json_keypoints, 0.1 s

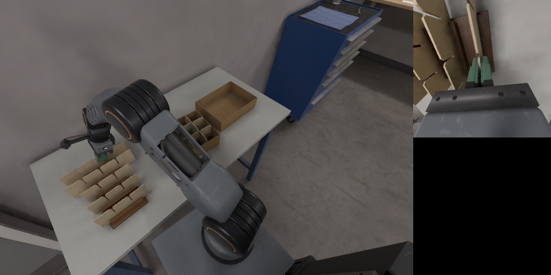R 557 221 70, -4 34 -94, 99 10 0, 3. Base. Camera 0 122 698, 49 -36 -79, -59 -81 0
{"arm": {"points": [561.6, 179.6, 183.2, 546.0, 219.4, 70.5, 568.4, 221.7, 70.4]}, "base": [0.0, 0.0, 0.000]}

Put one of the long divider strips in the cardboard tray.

{"arm": {"points": [561.6, 179.7, 195.1, 547.3, 219.6, 82.4, 567.2, 221.7, 82.3]}, "base": [0.1, 0.0, -0.001]}
